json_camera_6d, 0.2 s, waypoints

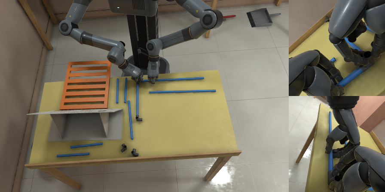R -47 -108 1499, 9 51 86, 91 31 -28, 7, tips 16 36 123, 25 60 124, 6 59 125, -14 42 56. L 45 -101 1507, 5 50 86, 3 -86 50, 6, tips 17 -35 123, 24 -57 124, 6 -57 124, -14 -43 57. Base. Camera 2051, -6 -50 -86
{"right": {"position": [-0.047, -0.108, 1.499], "rotation": [0.409, -0.803, 0.433, 0.908, 0.313, -0.277], "gripper": 0.007, "thumb": [0.016, 0.036, 0.123], "index": [0.025, 0.060, 0.124], "middle": [0.006, 0.059, 0.125], "ring": [-0.014, 0.042, 0.056]}, "left": {"position": [0.045, -0.101, 1.507], "rotation": [-0.998, -0.002, 0.060, 0.031, -0.864, 0.503], "gripper": 0.006, "thumb": [0.017, -0.035, 0.123], "index": [0.024, -0.057, 0.124], "middle": [0.006, -0.057, 0.124], "ring": [-0.014, -0.043, 0.057]}, "base": [0.000, 0.000, 0.000]}

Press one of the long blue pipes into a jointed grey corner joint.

{"right": {"position": [-0.047, -0.107, 1.502], "rotation": [0.412, -0.803, 0.432, 0.908, 0.321, -0.269], "gripper": 0.000, "thumb": [0.020, 0.063, 0.110], "index": [0.024, 0.045, 0.118], "middle": [0.006, 0.044, 0.118], "ring": [-0.013, 0.043, 0.056]}, "left": {"position": [0.048, -0.101, 1.507], "rotation": [-0.998, 0.004, 0.062, 0.028, -0.864, 0.503], "gripper": 0.000, "thumb": [0.020, -0.063, 0.110], "index": [0.023, -0.043, 0.118], "middle": [0.006, -0.043, 0.117], "ring": [-0.013, -0.043, 0.057]}, "base": [0.000, 0.000, 0.000]}
